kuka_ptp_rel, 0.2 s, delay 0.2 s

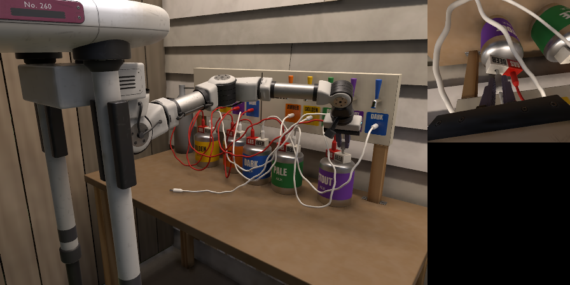R joints -1 103 97 70 109 82 99, 887 -320 227, 55 11 -83, -19 98 0, 14. Torso joints 641. Base. Camera -215 -724 539, 71 65 -27, 67 -74 -1

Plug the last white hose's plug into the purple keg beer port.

PTP_REL {A1 0.02, A2 -0.31, A3 0.25, A4 0.18, A5 0.25, A6 -0.21, A7 -0.33}
GRIP(0.0)
